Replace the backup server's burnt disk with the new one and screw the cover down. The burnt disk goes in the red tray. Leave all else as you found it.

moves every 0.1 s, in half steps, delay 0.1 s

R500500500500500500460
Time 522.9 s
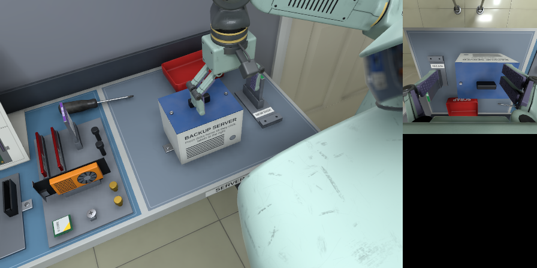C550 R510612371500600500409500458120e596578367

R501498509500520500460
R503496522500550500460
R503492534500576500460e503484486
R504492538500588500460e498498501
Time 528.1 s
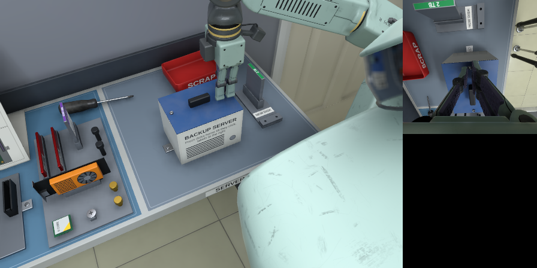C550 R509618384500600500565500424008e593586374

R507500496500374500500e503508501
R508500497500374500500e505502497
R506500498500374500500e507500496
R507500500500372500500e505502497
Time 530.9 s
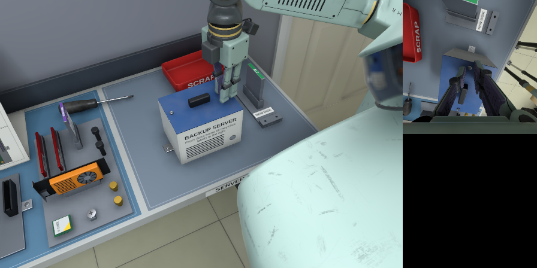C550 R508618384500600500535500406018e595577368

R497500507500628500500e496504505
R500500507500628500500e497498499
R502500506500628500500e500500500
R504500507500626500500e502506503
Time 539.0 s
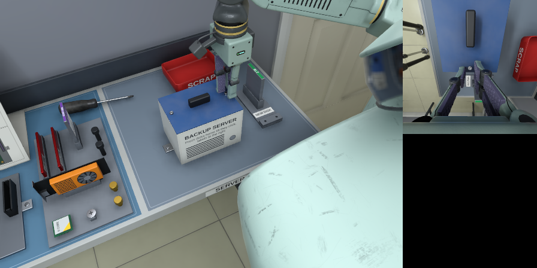C550 R512618385500600500477500597018e597575364

R499502498500530500500
hold
hold
R501502502498480501491
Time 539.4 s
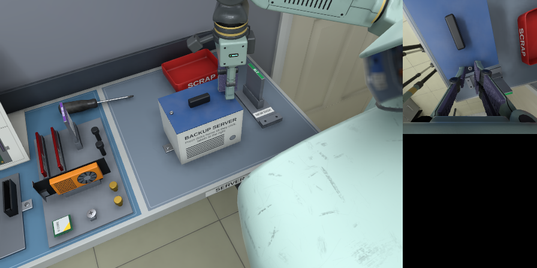C550 R511618385500600500490500600018e597574363

R501502504498456501491
R499502506500432500482
R496500505500412500500
R496500505500392500500
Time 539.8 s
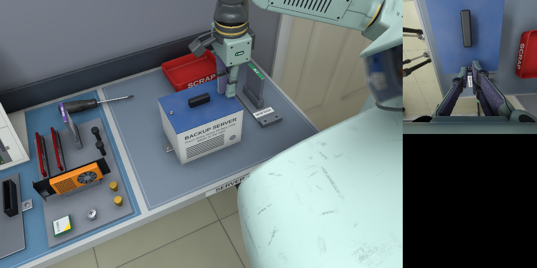C550 R511618386500600500450500587009e597582369

R495500503500378500500e486538530
R495500503500374500500e494506509
R494500502500372500500e496490498
R493500500500370500500e493500504
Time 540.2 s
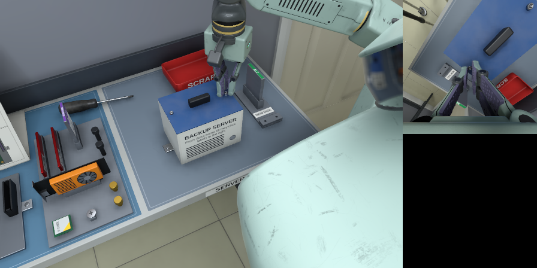C550 R510618387500600500402500518008e594586373

R492500498500370500500e496502505
R493500497500374500500e497496502
R495500496500374500500e497496499
R497500495500372500500e496506505
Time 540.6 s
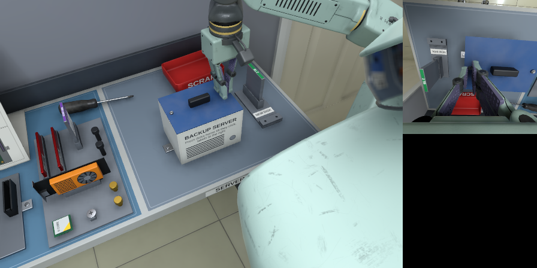C550 R509618386500600500425501434008e593586374

R497500495500370500500e496506505
R498500494499372498500e500498500
R500500493499372498500e501494497
R503500493500372500500e503500498
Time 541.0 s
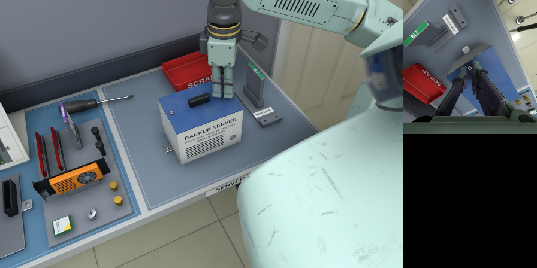C550 R508618385500600500517500401008e593586374

R503500493500374500500e503506501
R504500495500372500500e503506501
R507500496500374500500e504498495
R508500497500372500500e505502497
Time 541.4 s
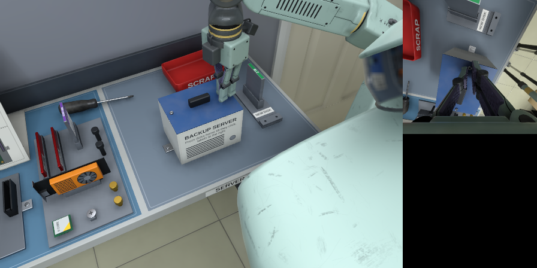C550 R509618383500600500581500442008e594587374

R508502497500372500500e506506498
R507502500500372500500e504510502
R508502502502374499500e504506499
R507502503502374499500e508500495
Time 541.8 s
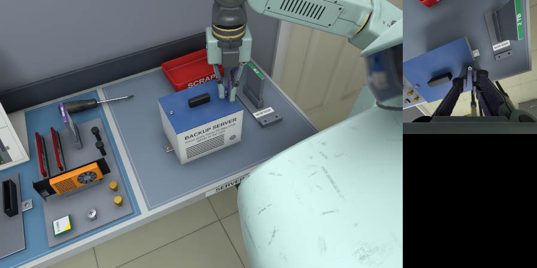C550 R510618383499600500596500527008e595588374

R506502506500372500500e501512504
R504502507500372500500e500516507
R504502507500378500500e494528516
R502502503500424500500e494524513
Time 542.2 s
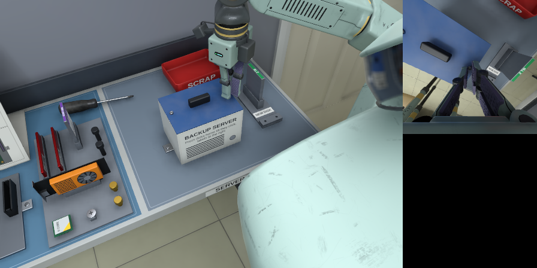C550 R511618384499600500539500592008e595591375

R501502502500470500500
hold
hold
R499502498500520500510
